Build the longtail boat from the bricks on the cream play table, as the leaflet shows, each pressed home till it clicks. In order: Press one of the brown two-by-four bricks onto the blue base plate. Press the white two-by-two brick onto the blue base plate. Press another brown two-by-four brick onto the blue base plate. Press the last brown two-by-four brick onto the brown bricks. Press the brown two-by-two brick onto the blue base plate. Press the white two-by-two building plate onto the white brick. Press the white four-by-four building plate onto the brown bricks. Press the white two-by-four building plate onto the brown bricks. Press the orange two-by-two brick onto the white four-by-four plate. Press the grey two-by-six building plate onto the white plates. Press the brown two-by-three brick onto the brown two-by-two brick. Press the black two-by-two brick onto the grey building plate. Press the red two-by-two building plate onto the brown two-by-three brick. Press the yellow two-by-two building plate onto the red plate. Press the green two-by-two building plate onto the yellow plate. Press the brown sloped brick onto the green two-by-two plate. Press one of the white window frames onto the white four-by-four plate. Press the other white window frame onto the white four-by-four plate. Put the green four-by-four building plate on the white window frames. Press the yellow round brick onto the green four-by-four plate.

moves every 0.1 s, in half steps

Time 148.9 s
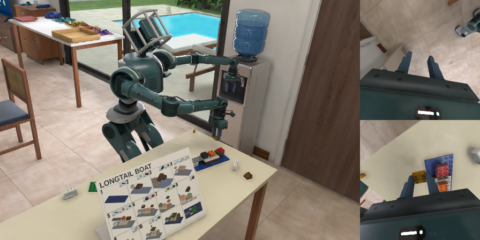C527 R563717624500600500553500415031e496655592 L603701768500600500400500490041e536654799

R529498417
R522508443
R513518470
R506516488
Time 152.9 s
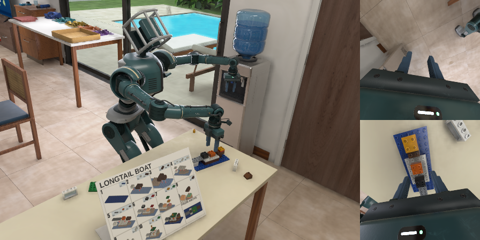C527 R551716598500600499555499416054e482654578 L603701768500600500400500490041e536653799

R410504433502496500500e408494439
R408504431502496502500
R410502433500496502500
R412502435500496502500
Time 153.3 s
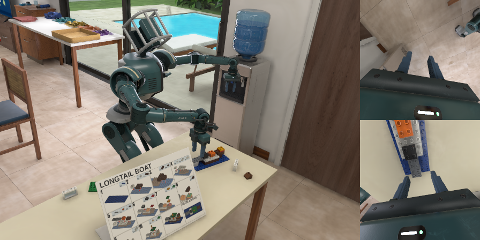C527 R532717584500600500557500418054e462653567 L603701768500600500400500490041e536653799

R410502431500496502500
R412502433500496500500
R410504431500496500500
R410504433500496500500
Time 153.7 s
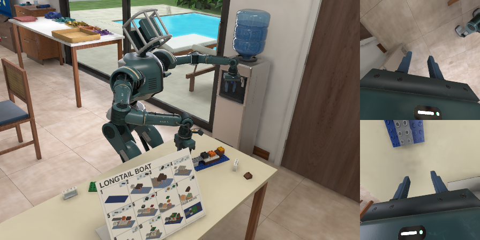C527 R513718569500600500559500420054e441652562 L603701768500600500400500490041e536653799

R408502431500496502500
R410500433500496502500
R410502433500496500500
R412504433500496500500
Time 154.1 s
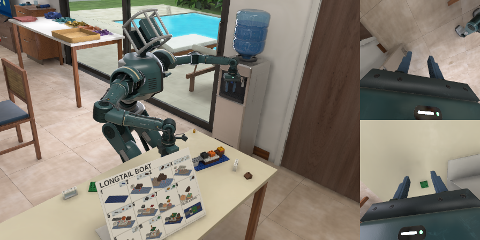C527 R493718555500600500562500421054e421651563 L603701768500600500400500490041e536653799

R414508435
R426528444500498502500
R445550458500498500500
R469560477
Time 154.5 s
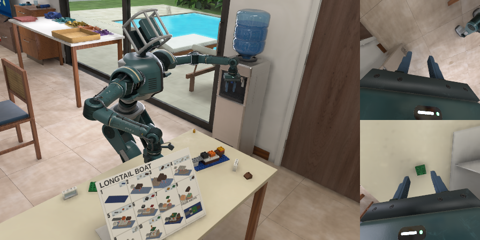C527 R479725544500600500563500422054e410650565 L603701768500600500400500490041e536653799

R488556490
R498534498
hold
hold
R502498502
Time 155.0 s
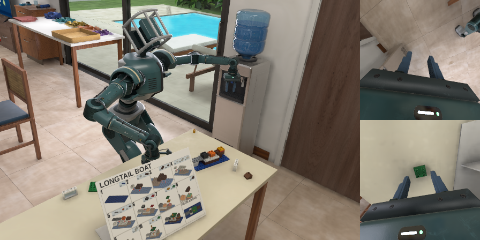C527 R478731544500600500563500422054e411651565 L603701768500600500400500490041e536653799

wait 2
R500500500
hold
R500502500
R504512500
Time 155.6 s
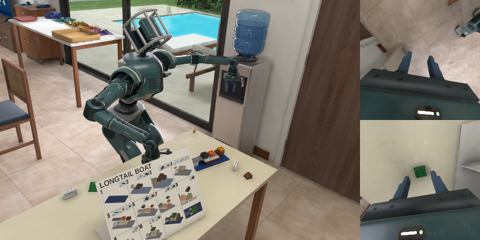C527 R478731544500600500563500422054e411651565 L603701768500600500400500490041e536653799

R508522502
R506528502
R502526500
R500516500
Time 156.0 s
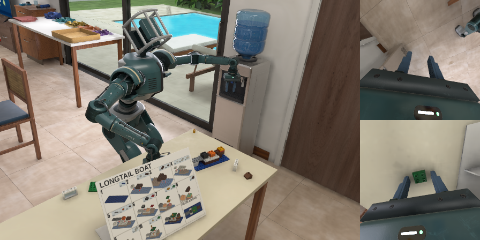C527 R480737544500600500563500422054e414652565 L603701768500600500400500490041e536653799

hold
hold
R498500500500500500460
R498500500500500500460
R500500500500500500460
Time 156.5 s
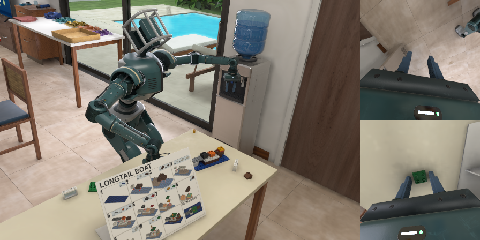C527 R479737544500600500563500422040e414652565 L603701768500600500400500490041e536653799

R500500500500500500467
hold
hold
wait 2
R500478500
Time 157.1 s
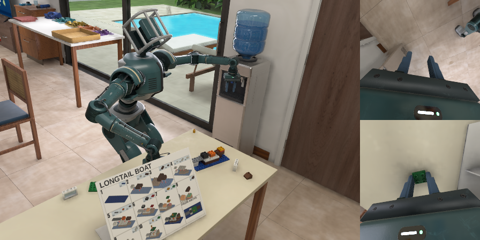C527 R479737544500600500563500422031e414652565 L603701768500600500400500490041e536653799

R502454500
R502426500
R502412500
R500422500
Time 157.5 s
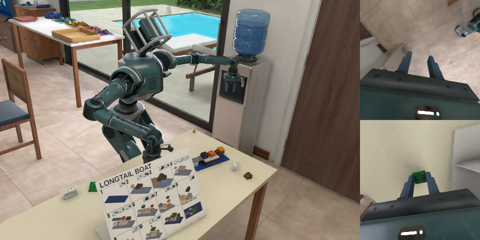C527 R480723544500600500563499422031e410650566 L603701768500600500400500490041e536653799

R500442502
R500470500
R500490500
hold
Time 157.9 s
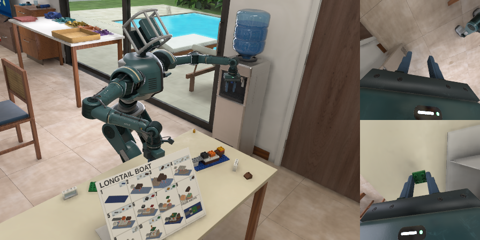C527 R479715544500600500563500422031e409649566 L603701768500600500400500490041e536653799

hold
hold
B500499505
B499498515
B498498526
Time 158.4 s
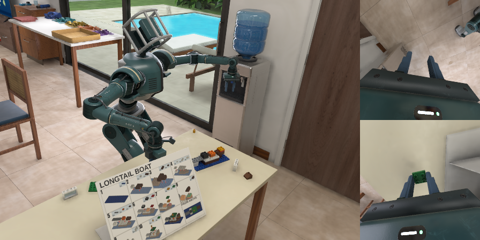C527 R481715544500600500564500423031e411649565 L602701769500600500401500489041e533653801

B498497537
B498496546
B497495555
B497495563
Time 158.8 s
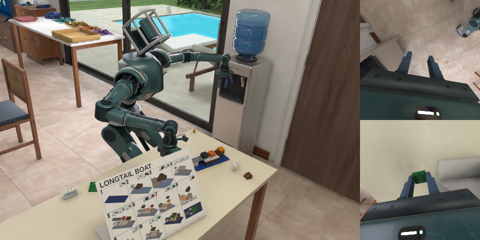C527 R500715549500600500574500433031e427649560 L589701789500600500403500475041e517653810

B496494569
B496494574
B496493577
B496493580
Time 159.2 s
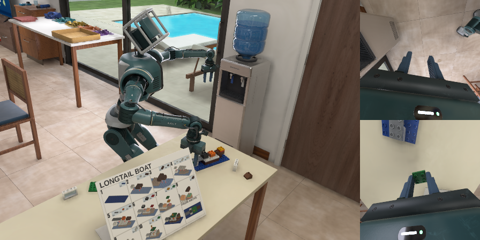C527 R528715563500600500587500450031e454649557 L563701816500600500411500455041e489653821

B496493581
B496493579
B496493577
B496494573
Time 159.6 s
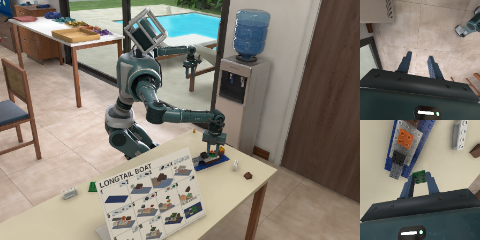C527 R555715583500600500596500472031e484649561 L529701838500600500424500435041e455653825

B497494569
B497495563
B497495554
B498496545
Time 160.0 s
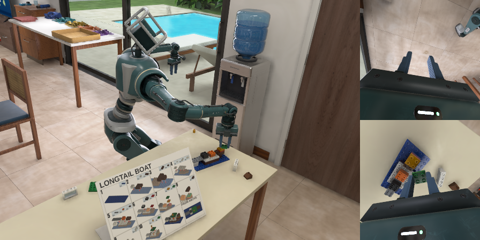C527 R572715604500600500600500491031e507649569 L499701849500600500437500422041e429653823

B498497535
B499498525
B499499515
hold
